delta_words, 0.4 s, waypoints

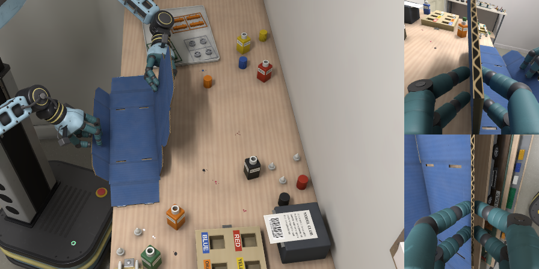R -299 1040 860, 59 80 8, -79 60 -10, 0, tips 19 -6 130, 19 7 130, -19 7 131, -19 -6 131. L -125 980 1017, 1 27 -96, -98 -21 -7, 3, tips 18 10 132, 19 -9 130, -19 -9 131, -19 10 132. Base. Camera 1903, 0 77 64, 100 0 0

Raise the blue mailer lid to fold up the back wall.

R left 6 up 2 away 6 cw 2 tipleft 3 open 1t500522486i500469478m500465474r500533475 L right 10 down 2 away 1 tipnear 1 tipleft 7 open 36t500517499i500481501m500482500r500516500 B500500500
